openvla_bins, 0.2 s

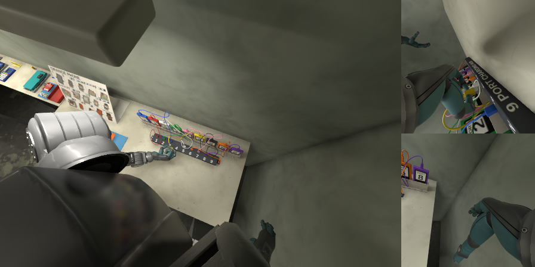R 231 426 609, -1 32 95, 80 -56 20, 96, tips 15 -12 123, 21 106 124, 4 106 125, -13 107 122. L -177 87 909, 57 -68 45, -80 -58 15, 4, tips 19 -33 106, 19 -59 109, 7 -45 62, -10 -43 56. Base. Camera 969, 0 -31 -95

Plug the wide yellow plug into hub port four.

128 128 128 128 128 128 255 128 128 128 128 128 128 128 128 128 128 128 128 133 123 131 125 121 99 0 128 128 128 128 128 128 128 128 128 128 128 128 128 128 128
